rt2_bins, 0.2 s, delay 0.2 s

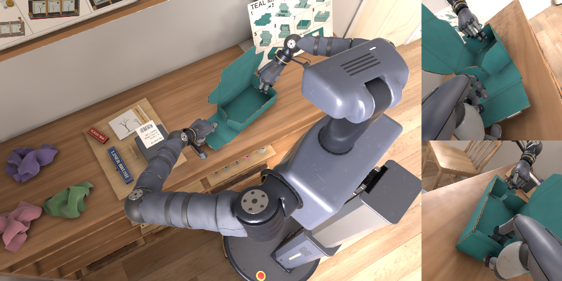R 420 -308 40, 2 8 -100, 9 99 8, 3, tips 14 37 123, 24 55 125, 5 56 124, -10 43 55, -22 42 51. L 450 20 9, 1 -21 -98, -5 98 -21, 30, tips 16 -16 107, 16 -78 108, 6 -43 74, -10 -40 66, -22 -39 59. Base. Camera 20 421 1171, 32 -31 -90, -71 -70 -1

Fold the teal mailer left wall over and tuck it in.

0 128 128 128 128 128 128 255 128 128 128 128 128 128 128 128 128 128 128 128 128 128 128 127 122 134 128 128 128 174 128 128 128 128 128 128 128 128 128 128 128 128 128 128 128 128 128 128
